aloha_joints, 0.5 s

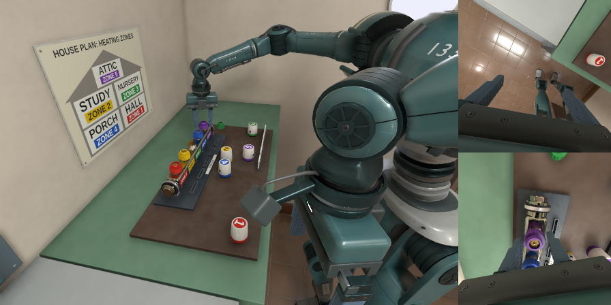R joints 89 55 -105 71 -85 74 -79, 529 -413 107, 0 1 -100, -100 -7 0, 45. L joints -32 130 28 123 -66 64 -132, 370 270 236, 0 0 -100, 0 -100 0, 110. Torso joints 488. Base. Camera 488 437 520, -6 -84 -54, -100 7 0
[-0.560, 2.263, 0.484, 2.153, -1.159, 1.119, -2.299, 1.00, 1.548, 0.957, -1.836, 1.232, -1.483, 1.294, -1.371, 0.41, 0.488, 0.000, 0.000, 0.000]

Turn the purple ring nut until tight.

[-0.567, 2.262, 0.485, 2.154, -1.165, 1.116, -2.296, 1.00, 1.517, 0.961, -1.790, 1.235, -1.512, 1.305, -2.495, 0.41, 0.490, 0.000, 0.000, 0.000]
